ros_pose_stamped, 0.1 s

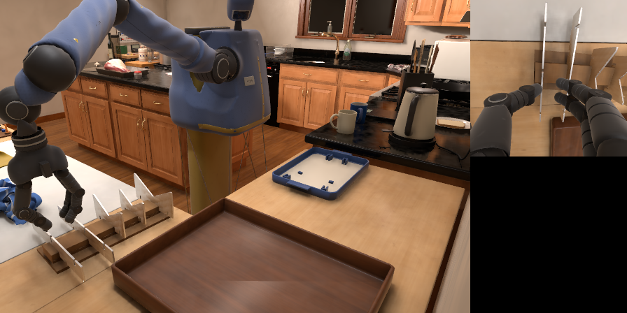R 315 -1117 114, 1 8 -100, 11 99 8, 24, tips 0 -24 176, 15 22 178, -15 22 178. Base. Camera 1023 -1420 537, -53 76 -38, 82 57 1
pose: {position: {x: 0.3154, y: -1.1168, z: 0.1137}, orientation: {x: 0.055, y: 0.998, z: 0.038, w: 0.003}}
gripper: {position: 0.0236}
thumb: {thumb_x: 0.0000, thumb_y: -0.0236, thumb_z: 0.1764}
index: {index_x: 0.0152, index_y: 0.0225, index_z: 0.1777}
middle: {middle_x: -0.0152, middle_y: 0.0225, middle_z: 0.1777}
base: {forward: 0.0000, left: 0.0000, turn_left: 0.000}

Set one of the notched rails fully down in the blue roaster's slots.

pose: {position: {x: 0.3145, y: -1.1205, z: 0.1110}, orientation: {x: 0.055, y: 0.998, z: 0.038, w: 0.003}}
gripper: {position: 0.0239}
thumb: {thumb_x: 0.0000, thumb_y: -0.0239, thumb_z: 0.1765}
index: {index_x: 0.0152, index_y: 0.0228, index_z: 0.1778}
middle: {middle_x: -0.0152, middle_y: 0.0228, middle_z: 0.1778}
base: {forward: -0.0001, left: 0.0002, turn_left: 0.000}
